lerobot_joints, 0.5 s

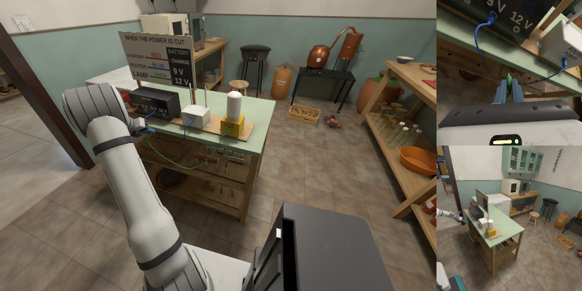R joints 40 37 88 -58 51 66, 466 -536 858, -21 -68 -70, -88 -18 44, 12. Torso joints 328. Base. Head -75 40. Camera -54 68 1369, 20 -74 -64, -97 -26 0
{"j1.pos": 40.2, "j2.pos": 36.7, "j3.pos": 88.5, "j4.pos": -58.1, "j5.pos": 50.9, "j6.pos": 66.0, "grip.pos": 11, "t1.pos": 327.9, "forward.pos": 0.0, "left.pos": 0.0, "turn_left.pos": 0.0, "pan.pos": -74.9, "tilt.pos": 40.1}

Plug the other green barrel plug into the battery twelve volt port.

{"j1.pos": 41.6, "j2.pos": 37.6, "j3.pos": 77.0, "j4.pos": -52.1, "j5.pos": 50.8, "j6.pos": 75.7, "grip.pos": 0, "t1.pos": 327.9, "forward.pos": 0.0, "left.pos": 0.0, "turn_left.pos": 0.0, "pan.pos": -74.8, "tilt.pos": 40.1}
